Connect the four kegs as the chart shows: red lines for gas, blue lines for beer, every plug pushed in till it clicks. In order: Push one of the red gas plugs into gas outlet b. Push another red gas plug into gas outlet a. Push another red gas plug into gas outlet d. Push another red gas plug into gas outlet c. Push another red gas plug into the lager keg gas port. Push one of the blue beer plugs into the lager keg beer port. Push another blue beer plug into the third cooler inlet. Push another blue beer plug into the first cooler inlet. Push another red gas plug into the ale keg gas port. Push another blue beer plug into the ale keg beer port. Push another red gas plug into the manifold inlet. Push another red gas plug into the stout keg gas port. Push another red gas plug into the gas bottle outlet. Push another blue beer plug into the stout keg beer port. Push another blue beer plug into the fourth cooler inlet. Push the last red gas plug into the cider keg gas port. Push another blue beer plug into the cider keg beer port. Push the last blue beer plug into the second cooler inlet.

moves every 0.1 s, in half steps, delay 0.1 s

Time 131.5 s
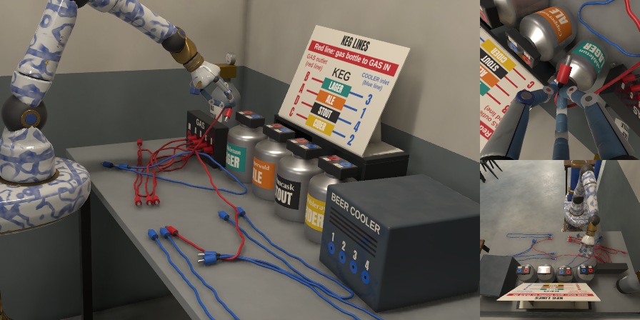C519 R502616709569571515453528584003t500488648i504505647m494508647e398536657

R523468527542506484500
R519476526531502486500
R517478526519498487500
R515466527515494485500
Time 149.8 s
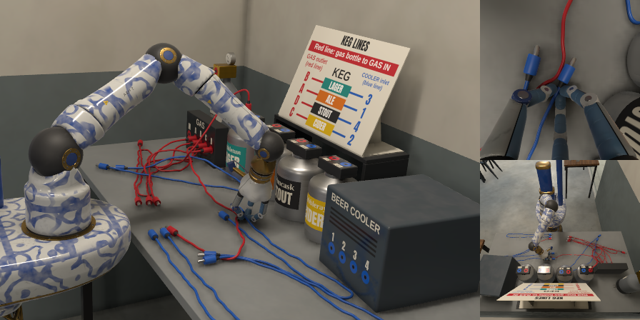C519 R518677639484592537593501538004t500486647i506505648m493505646e461573622

Rt500512495i487491491m510493494
hold
R502502502
R502490502
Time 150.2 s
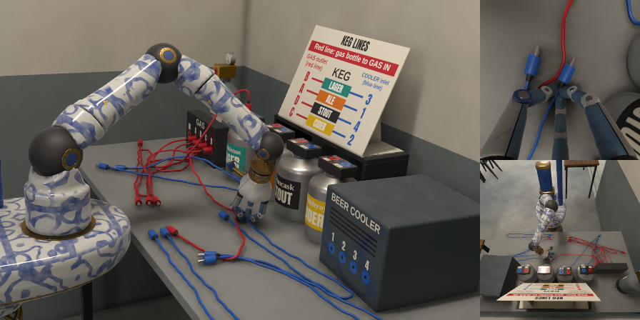C519 R518677639484592537592501538003t500487647i505505647m494505645e461573622

R502466500
R501444496t500509496i490492493m507494496e483472494
R502430490t500506497i493493495m504496497e482466490
R504428489i494494496m503496498e482466486
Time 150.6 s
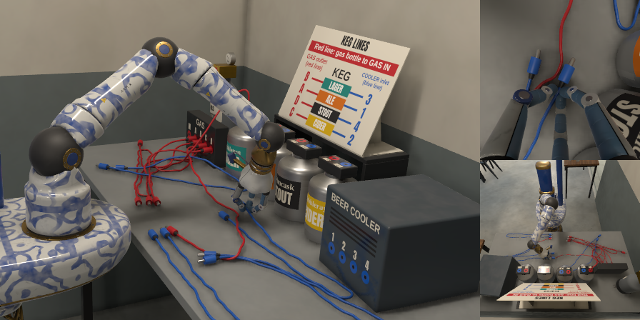C519 R518669638485592537593500538003t500487647i505505647m494505646e459569621

R505442487t500507497i493493495m504496497e489474485
R504464493t500508496i492493494m506495496e494486491
R503484496t500508497i493493495m505496497
Rt500506497i494494496m503497498
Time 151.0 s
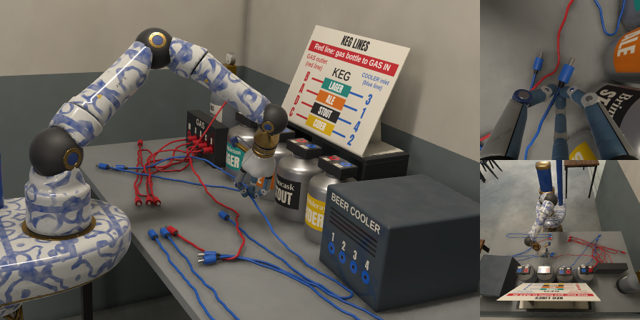C519 R519659637485592537593500538003t500487647i505505647m493506646e456564619

hold
hold
hold
R496486499
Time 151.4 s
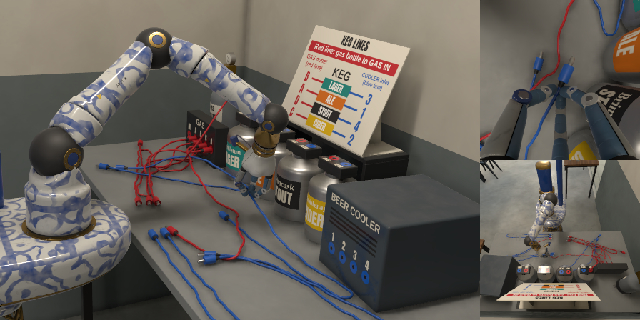C519 R519658636484592537593500538004t500486647i505505647m493506646e456563618

R488472500502498498500
R465454501503492496500
R440444504503484495500
R418440510504474491500m504496498e422436480
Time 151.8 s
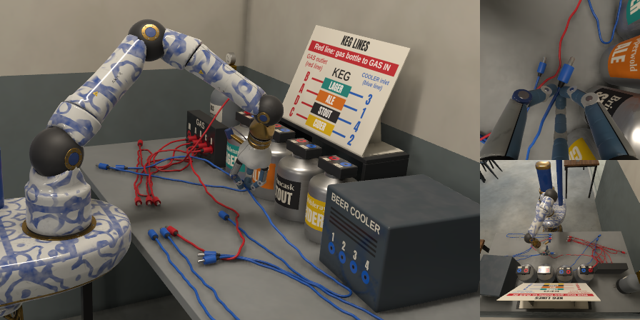C519 R514652637485591538591498541004t500486647i505505647m493506646e453559617

R409440516505466485500t500508497i492494495m505496497
R405440528505462476500t500509496i491493494m506495496
R405438536505460466500t500510496i490492494m507494496
R413434546502460458500i489491493m508494495
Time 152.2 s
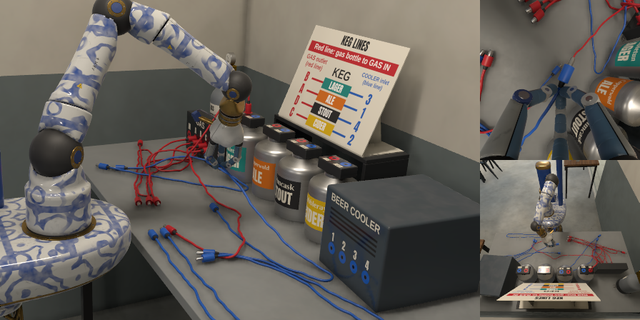C519 R496639641489592538577484561003t500487647i505505647m493505646e434544610

R423432556502460451500t500511495i488491492m509493494
R438432567497460446500t500510496i490492493m508494495
R450432576493460444500t500507497i493494495m504496497
R467434585491460441500e472490456
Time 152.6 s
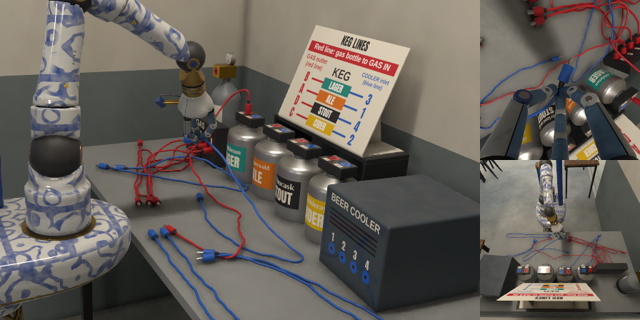C519 R481625653513592538545461580003t500487647i505505648m493505646e416532588

R484436591488462436500m505495497e464500505
R503440596484466436500t500508496i491492494m507495496
R521444598480470435500t500509495i490492493m508494495
R540456594476476436500t500510495i489491492m509494494
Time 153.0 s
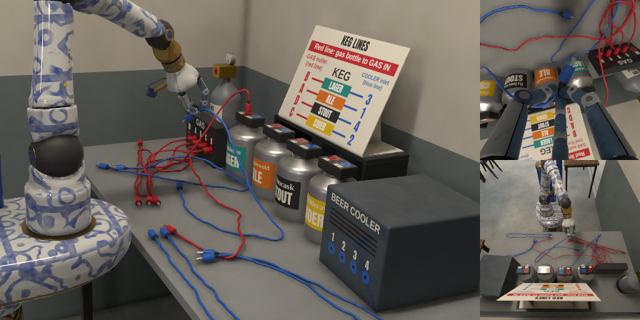C519 R481611672542583536504458591003t500487647i505505647m493505646e409531587

R553464592476480438500t500511495i488491492m510493494
R566472587475486442500
R573478584476492446500
R578484581481498453500
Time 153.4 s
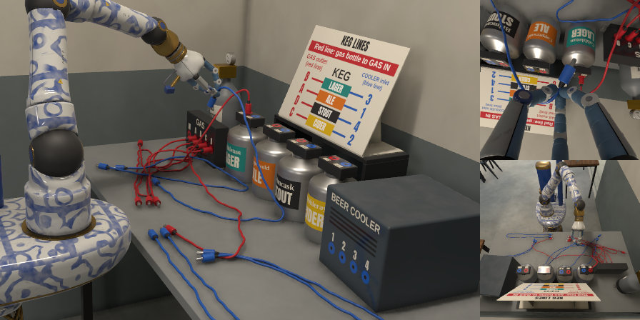C519 R493603691570565531477480595003t500487647i504505647m493505646e397542609

R584490578488504459500
R589500573495508464500
R586512568500510471500
R569530553500508482500
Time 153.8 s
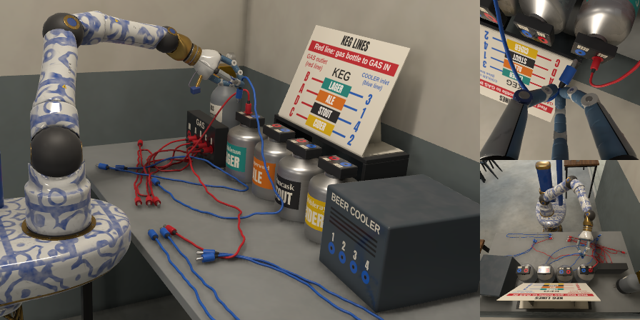C519 R510600708586546524477494597003t500487647i504506647m493505646e399560632

R550546535500504490500
R529546516
R513536505
R504520499
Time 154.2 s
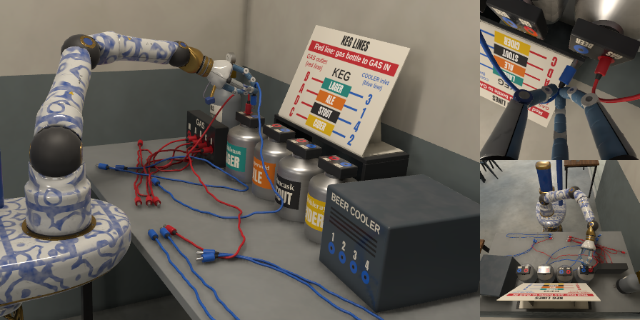C519 R518607715589540521479495598003t500487647i504506647m493505646e407574642

Rt500508496i492492494m506496496
R503502496t500506497i495494496m503497498
hold
hold
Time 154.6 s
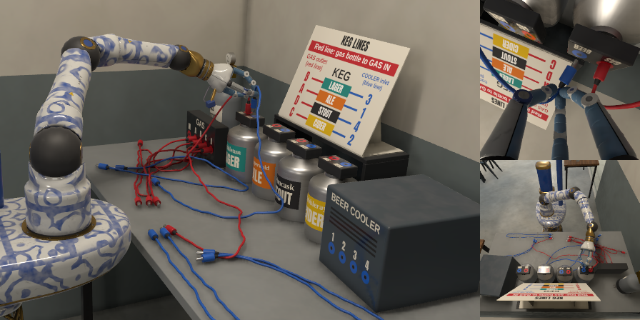C519 R519609715589540521479495598004t500486647i504506647m492505646e407575643

hold
R500500498
hold
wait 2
R502502502496500497500
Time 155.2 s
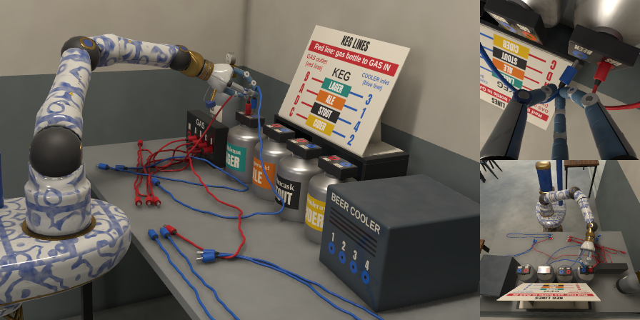C519 R519609714589540521479495598004t500486647i504506647m492505646e407575643

R505502507491500496500
R507504514483500494500
R507506516480500496500
R506508511486500497500
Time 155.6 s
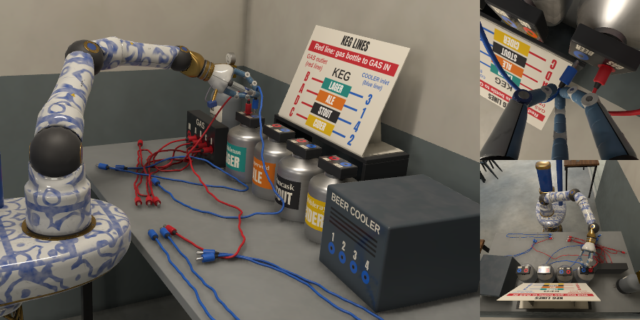C519 R520610716590539518479504598004t500486647i504506647m492505646e409577644

R505506505
R502502502498500498500
hold
hold
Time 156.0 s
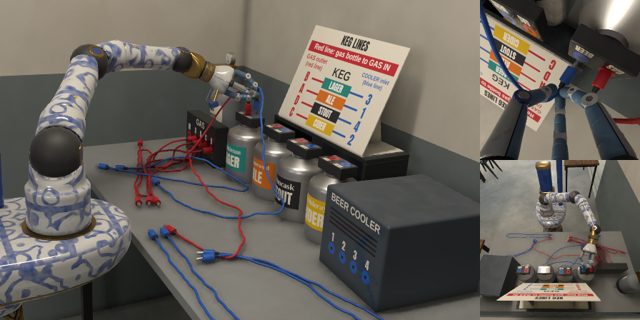C519 R520611718591539516479509597004t500486647i504506647m492505646e411580645

hold
R500504500498500500500
R498506502
R500510502498500500500
R500510500
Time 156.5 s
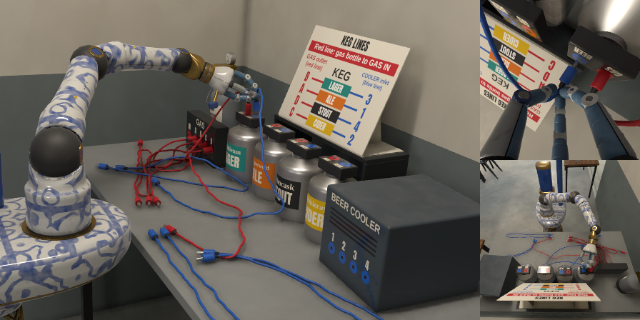C519 R520612718591539516479509597004t500486647i504506647m492505646e411581645

R500512500
R500508500
R500504500
hold
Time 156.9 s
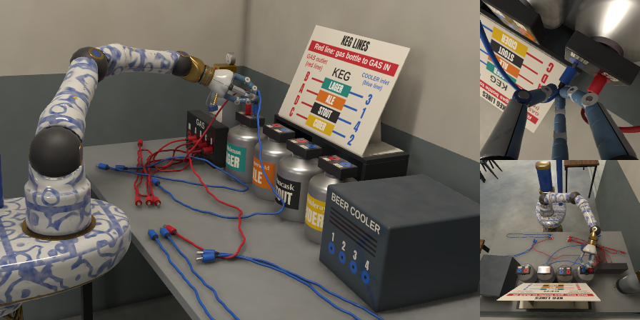C519 R520614718591538516479510597004t500486647i504506647m492505646e411582646

hold
R500504500t500508497i493493496m505497497
R500508498t500509496i492492495m507496496
R500510498t500510496i491492494m508495496
R500510498t500510495i490491493m509495495
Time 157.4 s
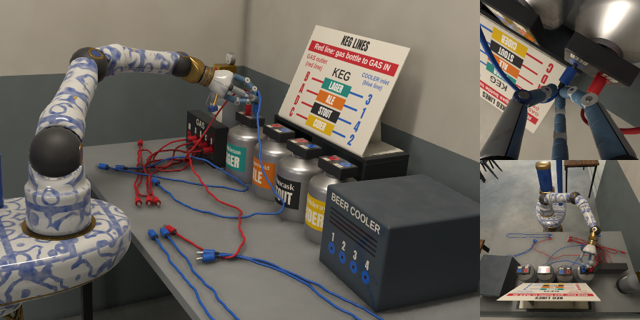C519 R520614718591538516479510597004t500486648i504506647m492505646e411582646

R502512500t500511495i489491492m510494494
R502512500i489490492
R502512500t500511495i489490492
R502514500
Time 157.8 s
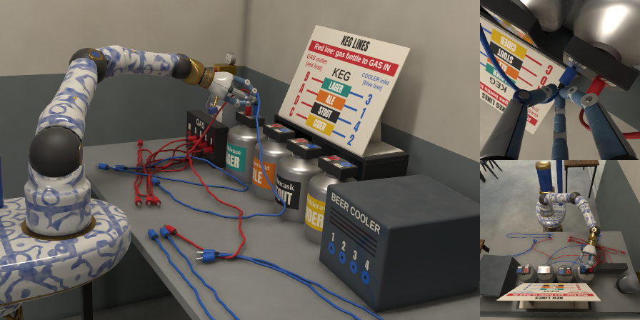C519 R520616718591538516479510597003t500487647i504506647m493504646e411583646

R502516500
R500516500
R502518500
R502520500
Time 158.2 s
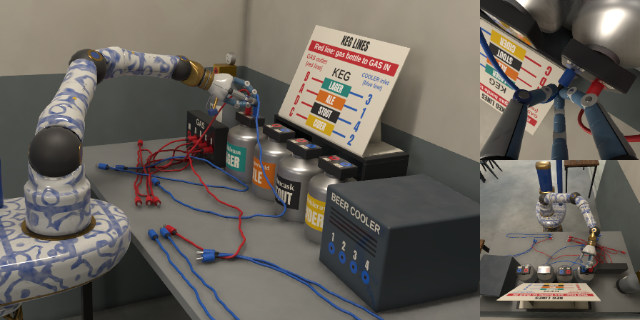C519 R520616718591538516479510597003t500487647i503506647m492503646e410583647

R502520500
R502520500
R504520501
R504520501
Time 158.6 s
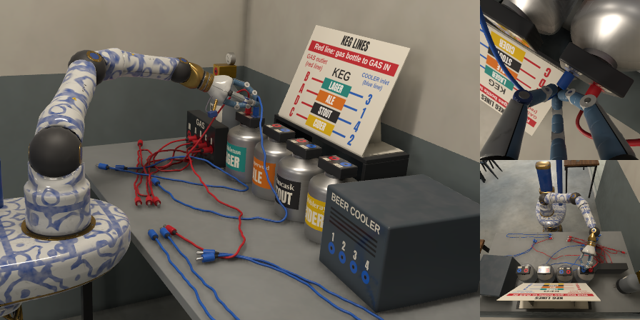C519 R520618718591538516479510597004t500487647i499505645m488500646e410584647

R504522501
R502522500
R504522501i497491496
Rt500508497i502494499m514501496
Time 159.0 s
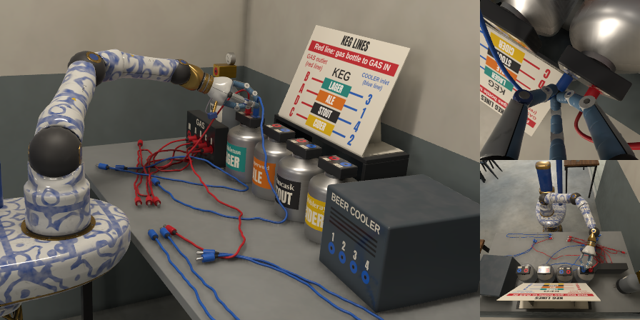C519 R520619717591537516479510597007t500487647i496505643m485500647e410585647

Rm514501496
hold
hold
hold
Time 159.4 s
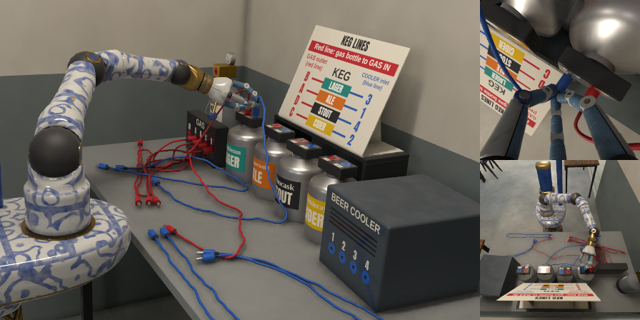C519 R520619717591537516479510597008t500487647i496505643m484501648e410585647

R504514509
R503510515
R504512513499500504500
R502514509e503512505
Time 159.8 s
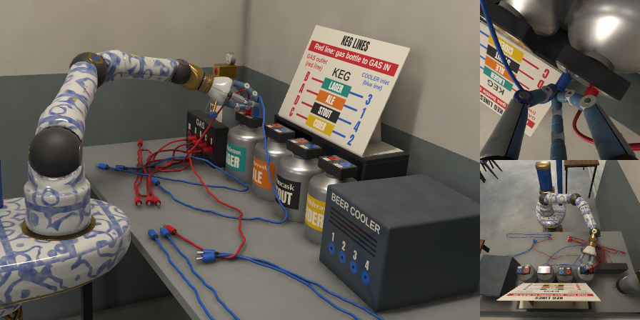C519 R520619718591538515480510597007t500487648i497505644m485502648e411586647

R503518507e501512504
R503520505
R505522505
R505522507
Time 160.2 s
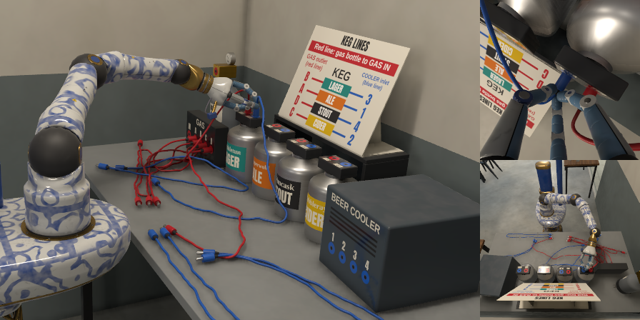C519 R520620718591538515479511597006t500486648i497505644m486502648e411587648

Ri500494499
Rt500509496
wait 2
R505512505
R505504505
R505498505
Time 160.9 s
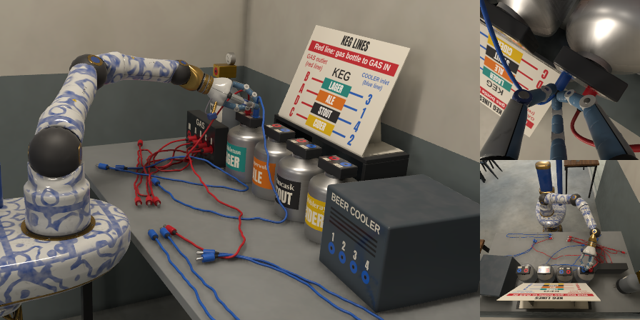C519 R520620719591538515480511597007t500485648i497504644m486502648e411587648

R503492505
hold
hold
hold
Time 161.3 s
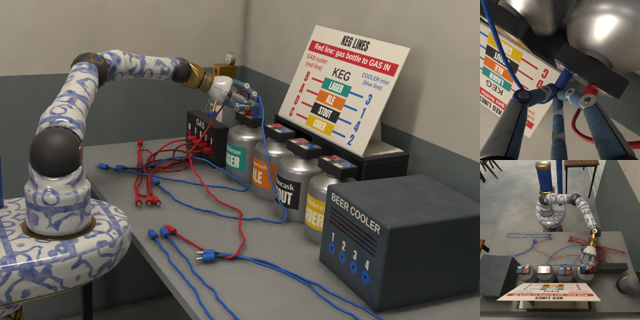C519 R520619719591539515480511597004t500485648i500504645m488503648e411586647

Rt500509496
Rt500506497i502497499m507500496
Rt500500498i510502501m500504498
Rt500496499i516505502m496506499
Rt500496499i515506502m495506500
Rt500497499i515505502
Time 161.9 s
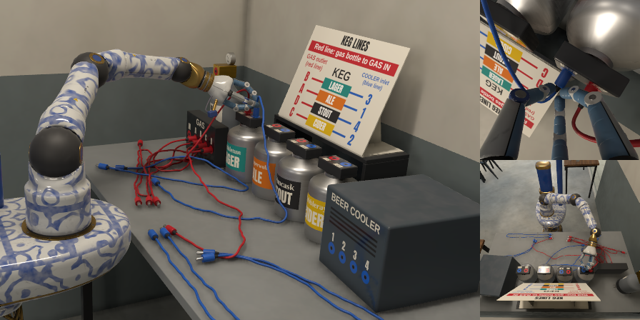C519 R520619719591539515479510597013t500482647i508507645m487507646e411586647

Ri508503501m497501500
Ri502501500
R500498500i499500500
R490492498i498499500
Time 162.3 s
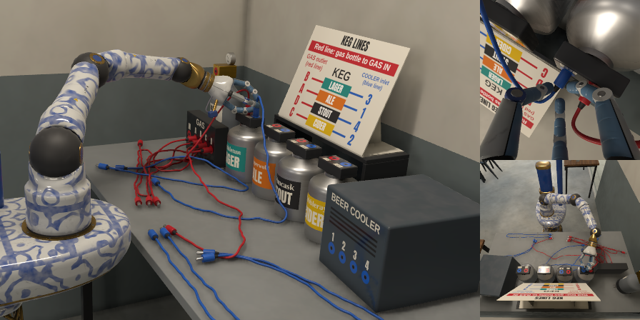C519 R520619719591539515479510597024t500480646i518510647m484509646e411586647

R475482495t500501500
R449464492
R427448487502500502500
R410440482508502510500
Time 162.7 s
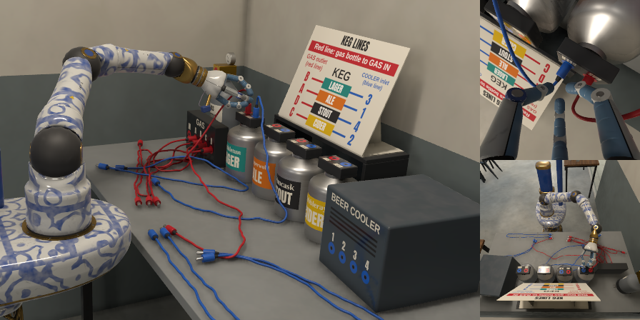C519 R513614718591539516479510597022t500480646i516509647m483509646e406582646

R403442474519504518500
R400454459532508533500
R402472448540512547500e457406420
R408488441543518558500
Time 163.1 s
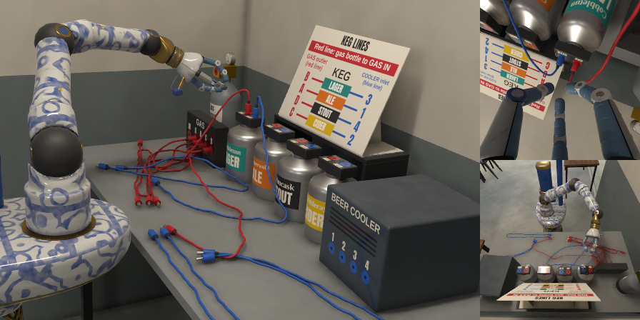C519 R492603712584551521482489598022t500481646i516509646m483509646e393567635

R414500442543520562500
R421512445538524563500
R427522448536528564500
R436538454531530568500
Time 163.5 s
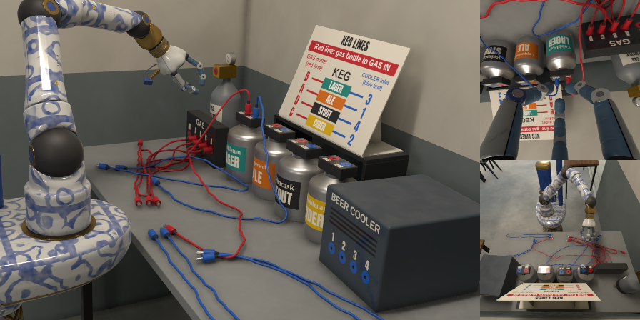C519 R476604701564571529503460592022t500481646i516509646m483509646e390549617

R445552460527532569500
R456566467521534567500
R465578472517536569500e546488493
R472588478513538568500e548500514
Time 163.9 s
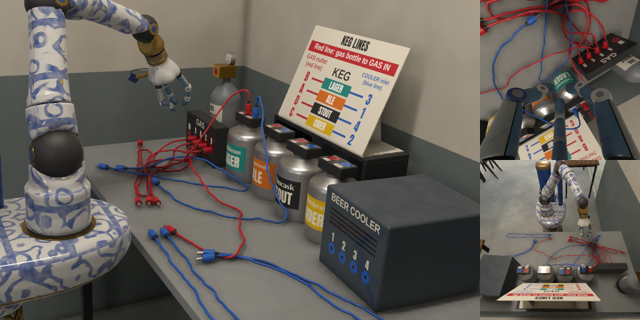C519 R462617692529589534549455575022t500481646i516509646m483509646e398540607

R477594481509538569500e553510529
R481604484505536566500e556522544
R484608487500532559500e556532556
R490600490499524545500e548536555
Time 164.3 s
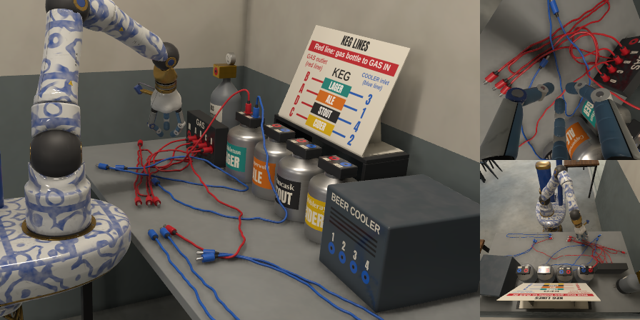C519 R457638689496593536582483555022t500481646i516509646m483509646e408542612

R493584493498516530500
R497560495499508516500
R498538498
R500518498
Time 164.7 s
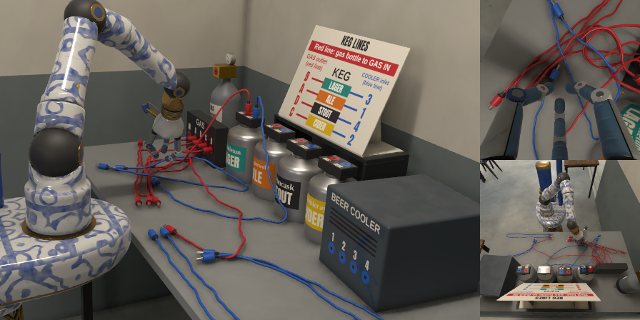C519 R455654687482592535589500546022t500481646i516509646m483509646e415549621

hold
R500500500
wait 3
R498512500
R496528497
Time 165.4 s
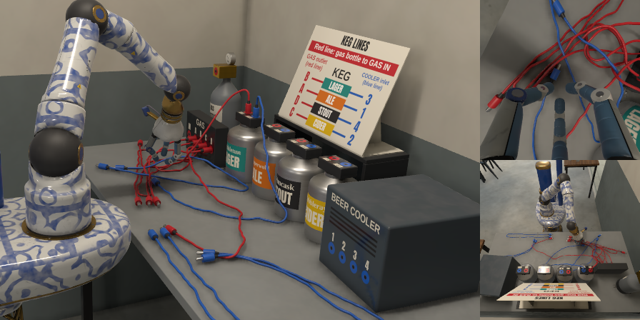C519 R455656687482592535589500546022t500481646i516509646m483509646e416549622

R497548495502498500500
R499562494
R497564493e515530527
R499556496e511528527
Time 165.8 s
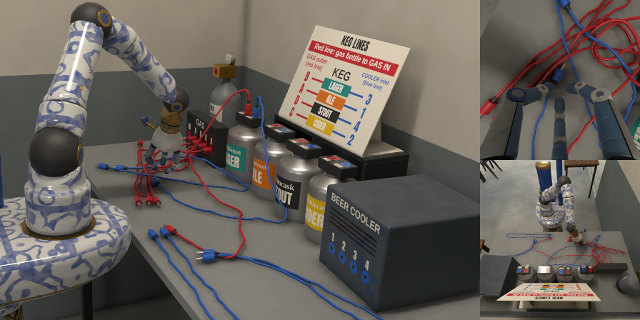C519 R454663687481591536588500547022t500481646i516509646m483509646e419553626

R500542500e510522520
R500532500e509518514
R500524498e506514509
R500518500e505510507
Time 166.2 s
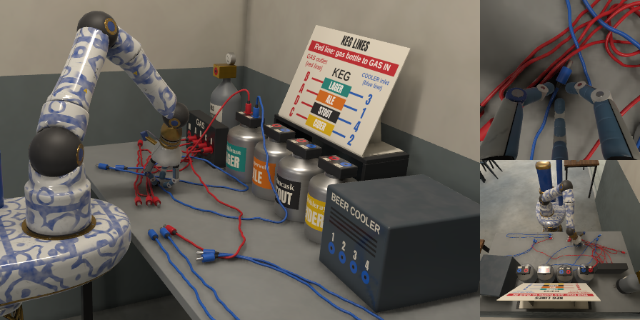C519 R454675686481591536588500547022t500481646i516509646m483509646e421558630

R500512500e505508507
R498510502m498501502
Rm496502503
R498506502m494503504
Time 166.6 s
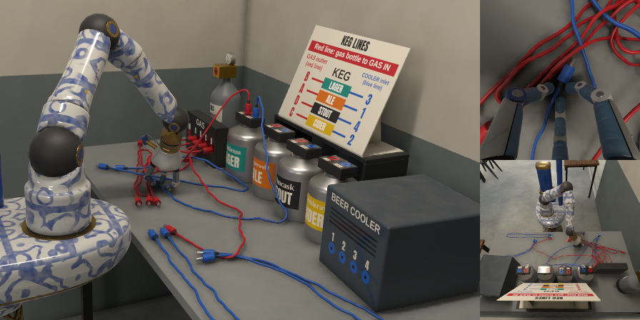C519 R454677686482591536588499547019t500481646i516509646m488508644e421559631

Rm492503504
Rm491504505
R498504502500500502500t500502500i498499500m495502504
Rt500504500i496498500m498500503
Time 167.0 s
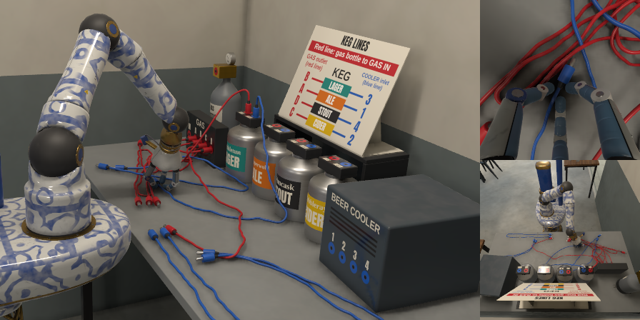C519 R454677686482591536588499547019t500481646i516509646m489508644e421559631

Rt500504500m499499502
R498506502t500504500i496498500m500499502
Rt500504500i496497500m500499502
Rt500504500i496497500
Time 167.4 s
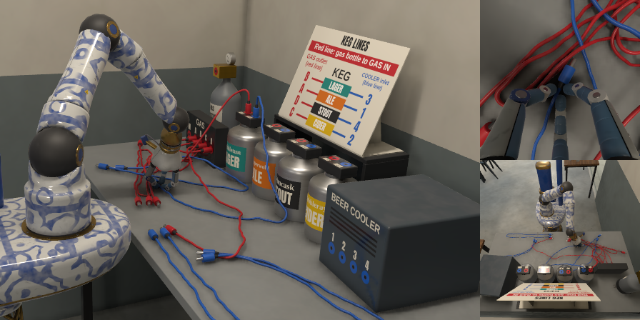C519 R454677686481591536588500547011t500485646i513508647m491506644e421559631

Rt500505500i495497500m500498502
Rt500505500i495497500m501498502
Rt500506499i494496499m502498501
Rt500502499i494496499m498500501
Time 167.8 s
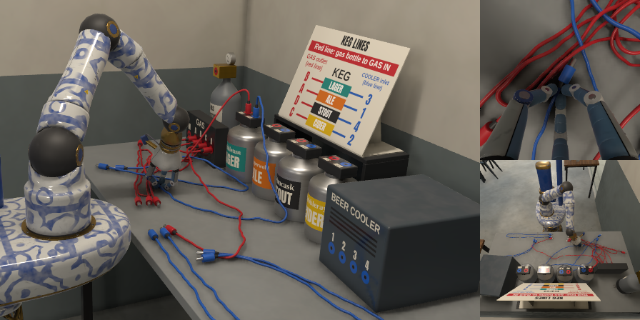C519 R454677686481591536588500547007t500486648i509506648m492506646e421559631

Ri493495498
Ri493495498
Rt500505498i495496497m501498499
Rt500509496i491494494m506496497
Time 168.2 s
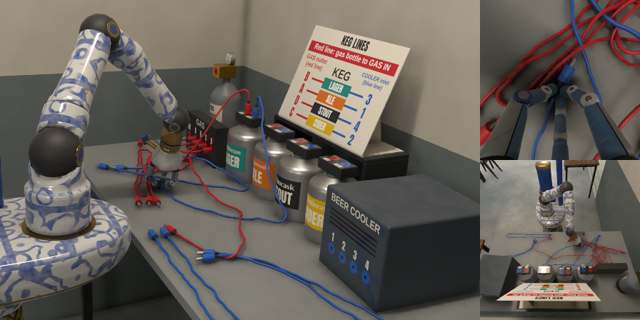C519 R454677686481591536588500547005t500486648i506505649m493505646e422559631

Rt500512495i488491491m509493495
Ri488491491m510493494
R500504502
R502498502t500512495
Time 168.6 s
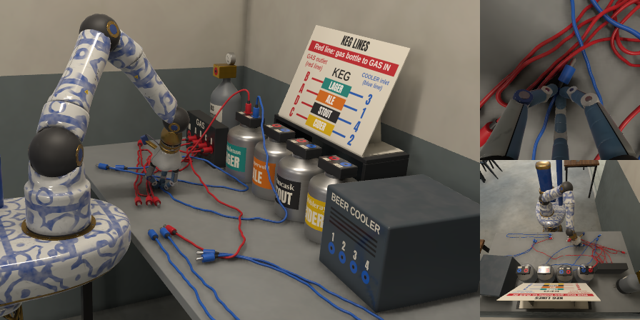C519 R454677686480591536588500547003t500487647i504505647m493505646e421559631

R502486500
R500462498t500510495i490491493m508494495
R501442494t500507496i494493495m504496497
R504430493t500506497i495494496m503496498
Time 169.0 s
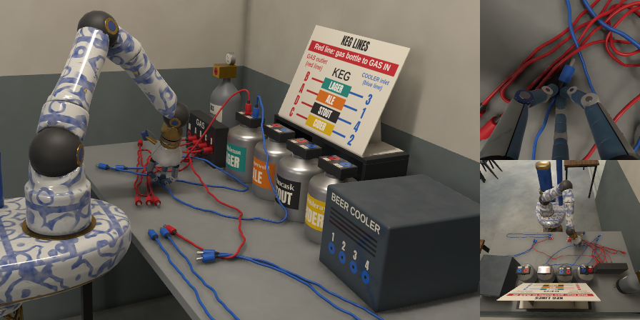C519 R454672686481591536588500547003t500487647i504506647m493506646e421557630

R506430489t500507497i494493496m504496498e484466466
R506444489t500508497i493493495m505495497e487474473
R504464491t500509496i492492494m506495496e491484482
R503482496t500508496i493493495m505495497
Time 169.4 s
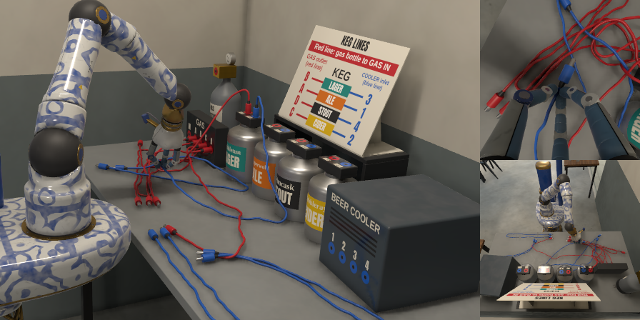C519 R455659684481591536588500547003t500487648i504505647m493506646e418550623

R500494498t500507497i495494496m504496498
hold
hold
hold
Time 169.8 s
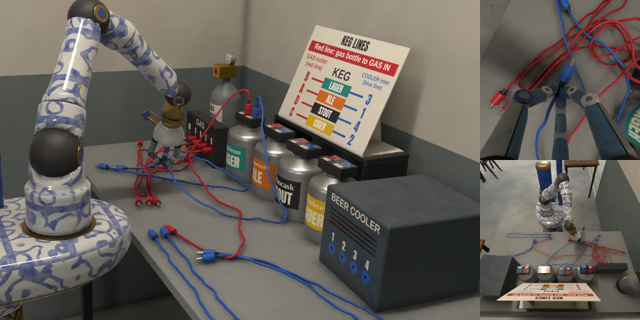C519 R455658683481591536588500547003t500487648i504505647m493506646e417549621

R503488496
R511474486
R528468461500506502500
R548470434497512505500
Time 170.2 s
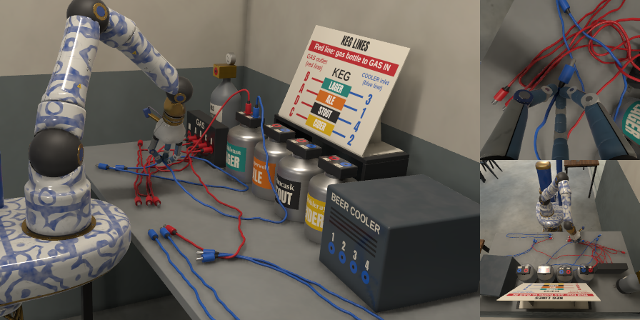C519 R456655682481591536588500547003t500487648i504505647m493506646e417548620

R562478415496520509500
R568488404494526511500i494493496m505496497e527486475
R571494400492532509500t500509496i492493495m506495496e526492481
R571498400490534508500t500510495i491492494m507494495e526494483
